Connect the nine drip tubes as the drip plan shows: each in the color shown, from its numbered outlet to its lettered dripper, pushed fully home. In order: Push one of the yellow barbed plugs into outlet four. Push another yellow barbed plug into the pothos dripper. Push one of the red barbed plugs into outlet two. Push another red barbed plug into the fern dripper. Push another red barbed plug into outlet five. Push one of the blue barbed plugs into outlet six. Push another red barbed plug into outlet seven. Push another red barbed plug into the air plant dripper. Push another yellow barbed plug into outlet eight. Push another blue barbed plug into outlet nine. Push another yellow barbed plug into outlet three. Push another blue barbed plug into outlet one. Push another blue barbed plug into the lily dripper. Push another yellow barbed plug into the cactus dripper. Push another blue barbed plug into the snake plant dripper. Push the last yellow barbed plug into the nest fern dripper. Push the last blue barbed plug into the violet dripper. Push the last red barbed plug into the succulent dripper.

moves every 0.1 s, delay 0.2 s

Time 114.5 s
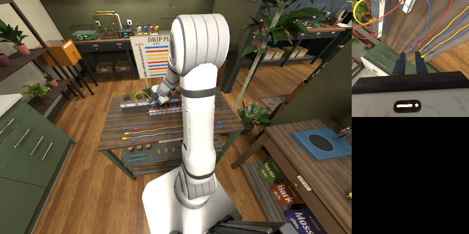C549 R456632385441581509554547430020e506523312 E474549

R478522486487513507500
R480524487487513507500
R483527489487513506500
R484528490487513506500
R487530492487513507500
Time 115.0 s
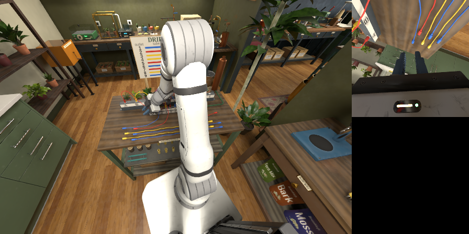C549 R444643378434575506529533410020e501527319 E474549

R489531493487514507500
R491532495487514507500
R492533495487513506500
R493533496488513506500
R494529497489512506500
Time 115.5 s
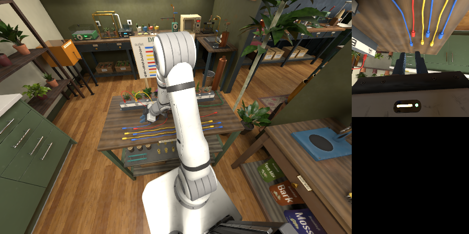C549 R438659374427568506504513401020e494536333 E474549

R496518497493508504500
hold
hold
R501499500
hold
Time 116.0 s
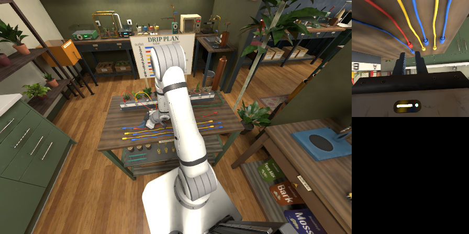C549 R436669373424564508489500401020e491542340 E474549

hold
R486504501500495500496
R472509503500490500500
R466516504500487500500
R470518503500488500500
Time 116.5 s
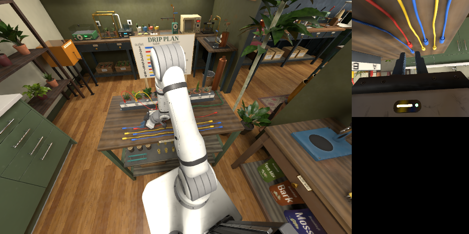C549 R433670373423564505494500400016e488545342 E474549

R482518502500493500500
R492516500
R499510498500500500500
R501504497
R500502498
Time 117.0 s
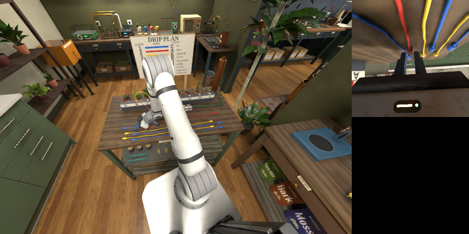C549 R423678374424564495507500400016e482554347 E474549

R500503499
R500504500
R500504500
hold
hold
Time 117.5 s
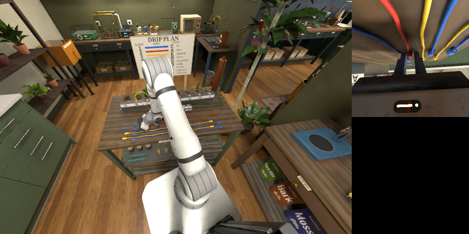C549 R423680374423564495507500400016e481555347 E474549

R500502500500500499484
hold
hold
hold
R500495502
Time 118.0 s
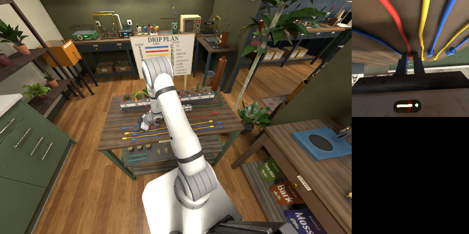C549 R423680373424564494507500400011e481554348 E474549

R501483502501500498500
R504466502502499495500
R510454503503497492500
R516449507504496489500
R522449511505496488500
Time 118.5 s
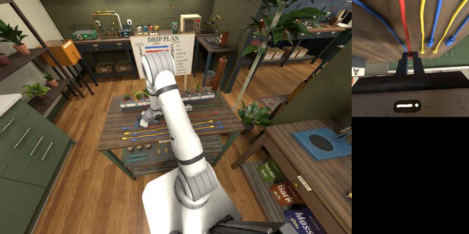C549 R425668374428569495509502400011e485544339 E474549

R525449513505496488500
R527450514504496488500
R531453516504496488500
R535458518504497487500
R540464521505497487500
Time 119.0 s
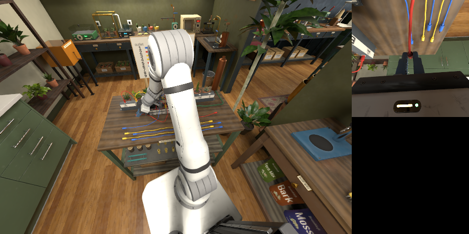C549 R437643381444583497516507402011e496529322 E474549

R544470523505496487500
R548478525504496487500
R550484526504496487500
R551489527504496488500
R552493528505496488500
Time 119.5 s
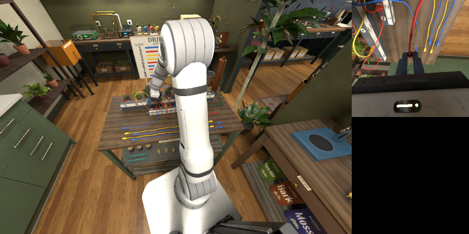C549 R460629392463593501524511404011e504525316 E474549

R553497528505497487500
R553500528505497487500
R552501527504496487500
R553501527504496487500
R553502528505496487500
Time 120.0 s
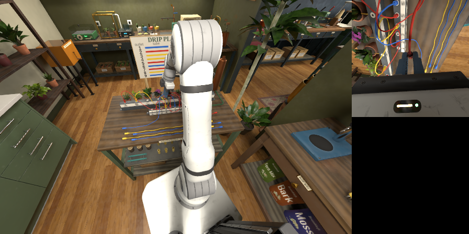C549 R486627406483598507533512406011e509526320 E474549

R553501528505496487500
R553501527505496487500
R553501527505497487500
R553502527505497487500
R553502528504496487500
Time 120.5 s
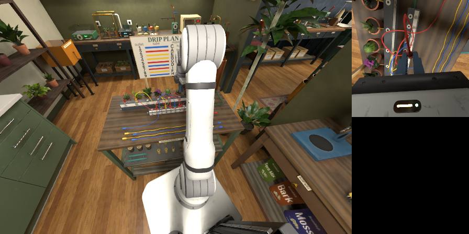C549 R513627420504599515541512410011e513529326 E474549

R553501528504496488500
R553501528505496488500
R553501527505496487500
R553502527505496487500
R552504528505497487500
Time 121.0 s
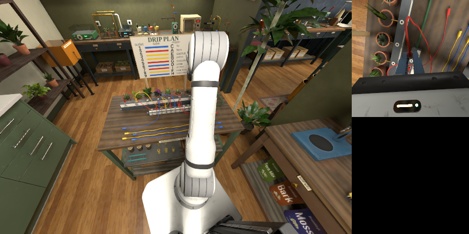C549 R539627433523595523549509414011e519534334 E474549

R552507529505497487500
R550514529505496487500
R547523529504496487500
R539532527504496488500
R528541524505497488500
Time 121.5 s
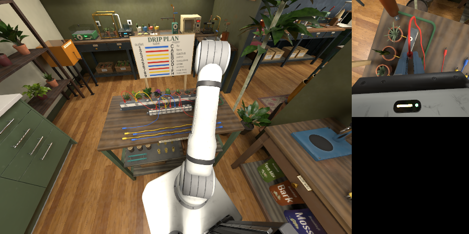C549 R564632447541586532556504417011e526543344 E474549

R517543518504497490500
R507539512503498493500
R502527506501498496500
R500514502501499498500
hold
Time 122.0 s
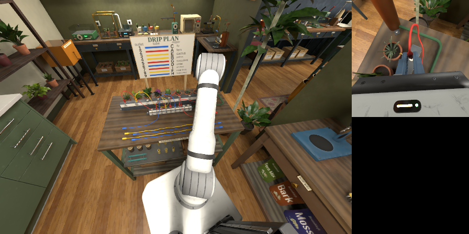C549 R573649455551577539560500420011e529555354 E474549

R500501499500500500500
hold
hold
hold
hold
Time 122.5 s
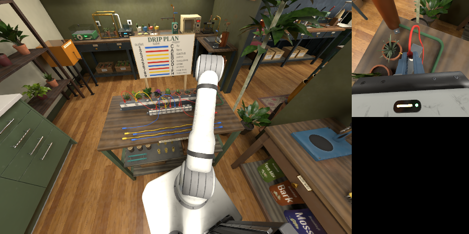C549 R573651456551577539560500420011e529556355 E474549

R501505500
R501511499
R501515499
R501515499
R501514500
R500513500
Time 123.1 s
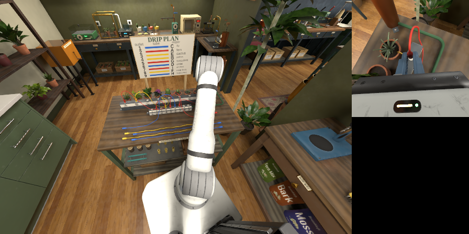C549 R573655455551577539560500420011e529558356 E474549

R500508500
hold
hold
R500508500
R500514499
